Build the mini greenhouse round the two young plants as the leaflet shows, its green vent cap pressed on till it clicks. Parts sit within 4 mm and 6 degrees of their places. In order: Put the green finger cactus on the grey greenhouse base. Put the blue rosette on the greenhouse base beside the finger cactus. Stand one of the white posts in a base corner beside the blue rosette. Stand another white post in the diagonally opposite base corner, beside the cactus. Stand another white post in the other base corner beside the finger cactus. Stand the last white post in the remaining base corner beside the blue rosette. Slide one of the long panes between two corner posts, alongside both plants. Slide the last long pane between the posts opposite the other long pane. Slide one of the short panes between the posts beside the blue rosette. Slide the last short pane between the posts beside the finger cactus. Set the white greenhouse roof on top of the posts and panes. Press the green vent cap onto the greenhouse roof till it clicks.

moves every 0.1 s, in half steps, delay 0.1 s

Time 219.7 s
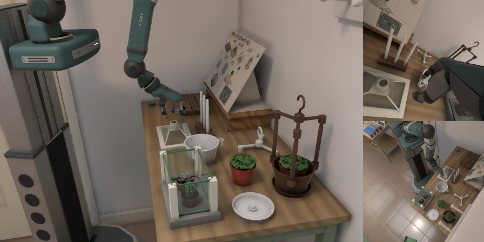C526 R487627527504599512599498486027t515517624i515576625m506544574e469488520

R495544588491462503500
R494540580492466501500
R494532566494472501500
R495522544496482501500
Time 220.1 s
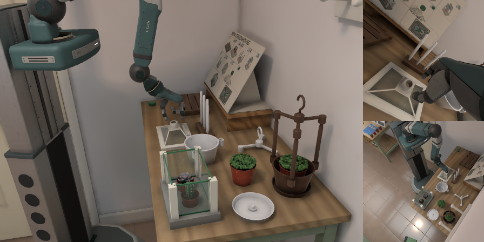C526 R485636544500600506599499512027t515517624i515576625m506544574e471496535

hold
R499502506500498500500
hold
hold
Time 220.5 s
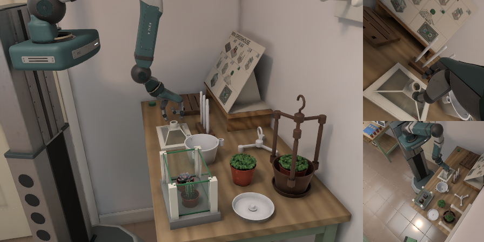C526 R485638547499600504598500518027t515517624i515576625m506544574e471498539

hold
hold
R500512500
R500526502
R498534502
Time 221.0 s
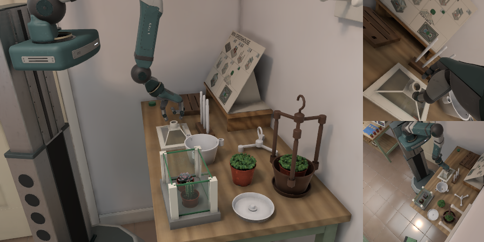C526 R485639548499600504598500518027t515517624i515576625m506544574e471499540

R500530502
R500518500
hold
hold
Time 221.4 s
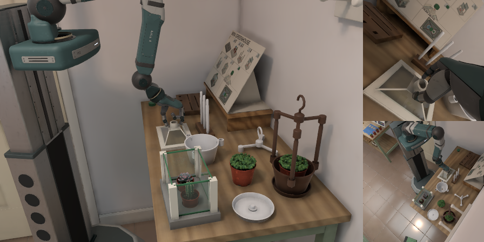C526 R485645548499600505598500518027t515517624i515576625m506544574e472505540

Rt500505500i500496500
hold
Rt500505500i500496500
Rt500504500i500496500
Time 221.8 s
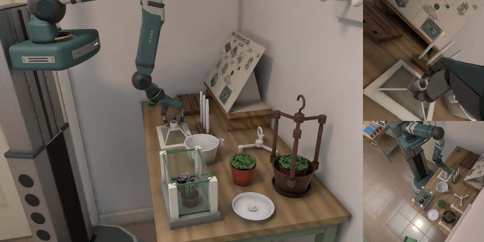C526 R485645548499600505598500518022t515521624i515573625m506544574e472505540

Rt500504500i500496500
Ri500496500
Rt500504500i500496500
Rt500501500i500499500
Rt500505499i501495499m500500498
Rm500500497
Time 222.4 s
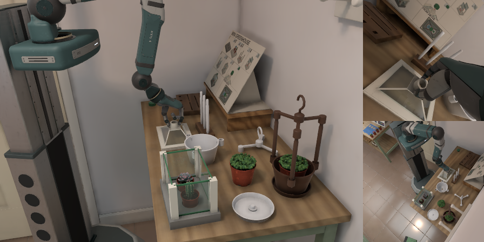C526 R485645548499600505598500518017t515525625i515569625m506544574e472505540

Rt500506499i500494499m500500497
Rt500506499i500494499m500500497
Rm500500497
Rt501507499i501493499m500500497
Rm500500497
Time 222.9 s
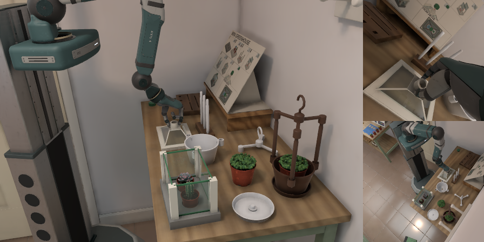C526 R485645548499600505598500518015t515526624i515568625m506544569e472505540

R500496500m500500497
R500478500m500500497
R500456500t500506499i501494499m500501498
R503432496496496497500
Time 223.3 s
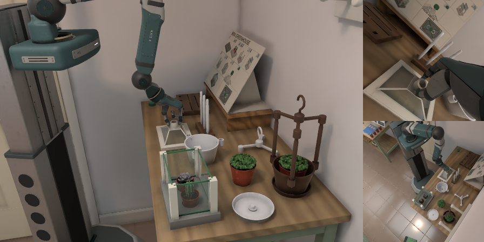C526 R485642548499600505598500518015t516526625i515568626m506544565e471501540

R505416493492492497500
R508404489488488496500
R508396487487484494500t500507498i500493498
R509394483485484494500
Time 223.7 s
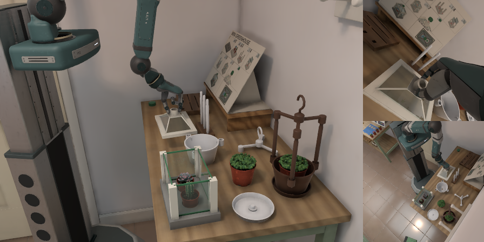C526 R486627546501600500597499523016t515526625i516568626m506545564e467487538

R512396475485486494500
R514406458483488493500
R515420438481492495500
R517444416481498495500
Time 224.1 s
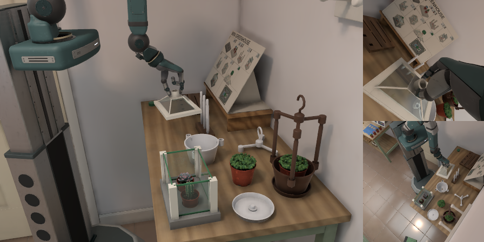C526 R488606541507599490594497533015t515526624i515568625m506545564e454466532

R519466402482504495500
R520484396482508497500
R520494392482508497500
R519500390482508497500
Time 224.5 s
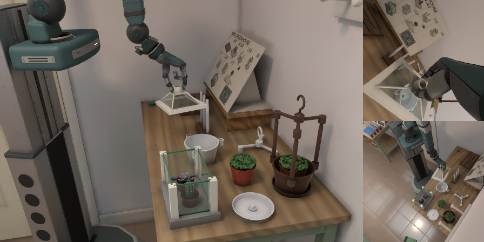C526 R492597522509597477595499532015t515526624i515568625m506545564e448459521

R517502387482508497500
R517502387482508499500
R517500387484508502500
R517500389484506502500
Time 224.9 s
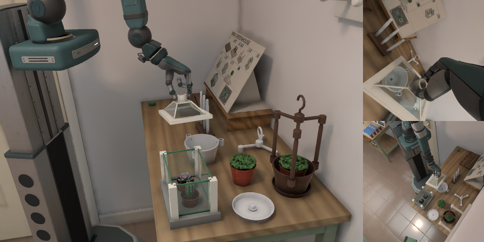C526 R496597500509593465596501527015t515526624i515568625m506545564e448460510

R517500389482506501500
R517502389482504501500
R517502389481504503500
R510500390483502504500
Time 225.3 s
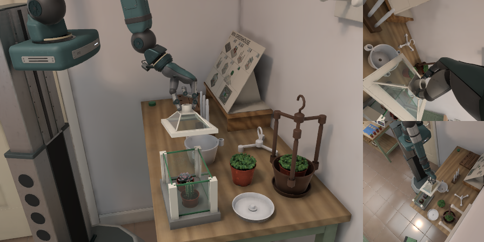C526 R500597478506589454597506523015t515526624i515568625m506545564e448462500

R504500393483502504500
R495500412485502504500
R489500436490502502500
R491498464
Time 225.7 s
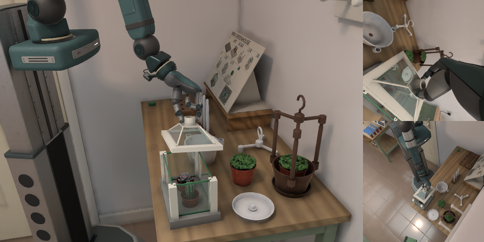C526 R501598455502583444597511520015t515526624i515568625m506545564e447465489

hold
hold
R498500500500500500500
hold
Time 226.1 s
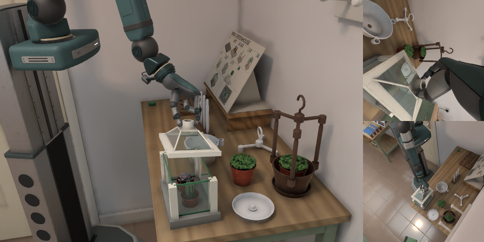C526 R500597452502582442597512519015t515526624i515568625m506545564e446466488

hold
hold
R500510498498498502500
R499520496
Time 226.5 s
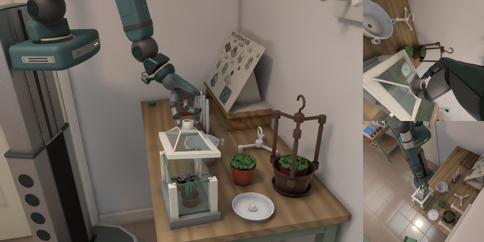C526 R500597452501582442597512519015t515526624i515568625m506545564e446466488

R497528495496498501500
R497526495496498499500
R498516502
R499508506500500500500
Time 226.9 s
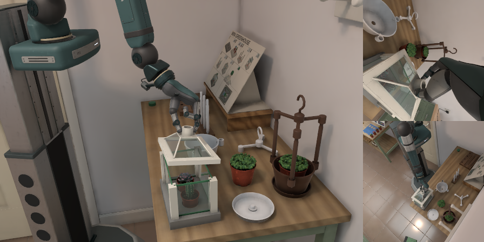C526 R499602451502580440597513521015t515526624i515568625m506545564e449470486

R499506504
R500510500
R501512496
R501514492498500500500
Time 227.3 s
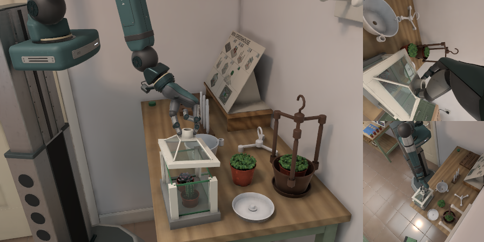C526 R499604452502580441597513521015t515526624i515568625m506545564e450471486

R500520484496500499500
R501526478494498499500
R501518482
R499508494498500500500
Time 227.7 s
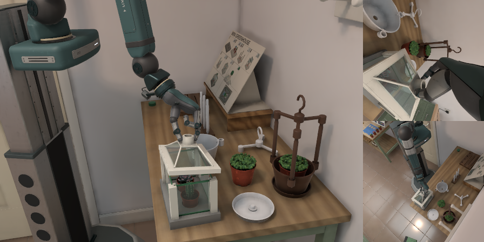C526 R499608449503579439597513521015t515526624i515568625m506545564e452476483

R500500500
hold
hold
hold
